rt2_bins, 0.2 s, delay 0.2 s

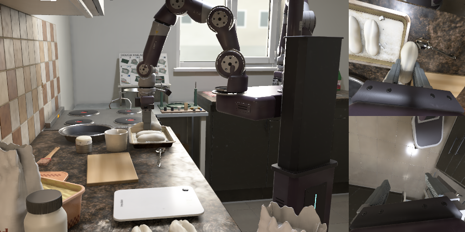R 253 -329 172, 1 -2 -100, -1 100 -2, 94. L 276 426 103, 0 1 -100, -93 37 1, 34. Base. Camera -895 1025 407, 83 -52 -20, -53 -85 0

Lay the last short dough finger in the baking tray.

0 128 128 128 128 128 128 1 138 117 109 128 128 128 164 128 128 128
